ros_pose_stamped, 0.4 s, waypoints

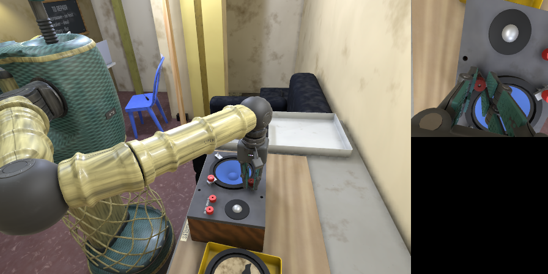R 791 -139 1034, -1 0 -100, -100 0 1, 19. Base. Camera 854 -664 1551, -30 78 -56, 95 31 -8
pose: {position: {x: 0.7911, y: -0.1391, z: 1.0339}, orientation: {x: 0.706, y: -0.709, z: -0.001, w: 0.003}}
gripper: {position: 0.0189}
base: {forward: 0.0000, left: 0.0000, turn_left: 0.000}

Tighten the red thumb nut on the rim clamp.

pose: {position: {x: 0.7914, y: -0.1390, z: 1.0344}, orientation: {x: 0.909, y: -0.417, z: 0.001, w: 0.004}}
gripper: {position: 0.0265}
